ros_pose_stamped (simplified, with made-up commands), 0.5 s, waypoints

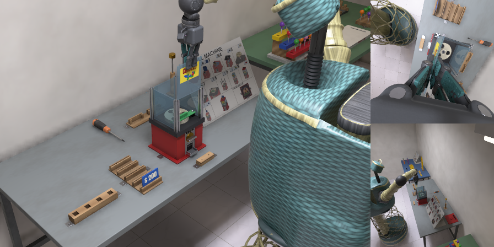R 565 -87 412, 0 2 -100, 100 -7 0, 2. Base. Camera -442 1127 1191, 54 -64 -55, -76 -65 0
pose: {position: {x: 0.5654, y: -0.0870, z: 0.4122}, orientation: {x: -0.731, y: -0.683, z: -0.008, w: 0.007}}
gripper: {position: 0.0024}
base: {forward: 0.0000, left: 0.0000, turn_left: 0.000}

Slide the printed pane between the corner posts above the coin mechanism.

pose: {position: {x: 0.5655, y: -0.0818, z: 0.3334}, orientation: {x: -0.731, y: -0.683, z: 0.001, w: -0.001}}
gripper: {position: 0.0000}
